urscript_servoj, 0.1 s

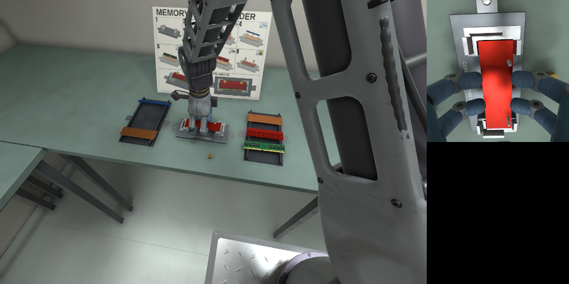R joints -36 40 107 0 34 37, 708 320 22, 0 0 -100, 100 -1 0, 30, tips 18 -24 130, 18 22 130, -18 22 130, -18 -23 131. Torso joints 435. Camera 272 203 546, 58 10 -81, 17 -98 0
servoj([-0.6308, 0.6962, 1.8618, -0.0002, 0.5892, 0.6395])
rq_move(194)
set_thumb([0.018, -0.024, 0.130])
set_index([0.018, 0.022, 0.130])
set_middle([-0.018, 0.022, 0.130])
set_ring([-0.018, -0.023, 0.131])
set_torso([0.435])

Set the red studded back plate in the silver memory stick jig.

servoj([-0.6308, 0.7018, 1.8616, -0.0001, 0.5838, 0.6395])
rq_move(224)
set_thumb([0.018, -0.023, 0.129])
set_index([0.018, 0.019, 0.129])
set_middle([-0.018, 0.018, 0.129])
set_ring([-0.018, -0.017, 0.128])
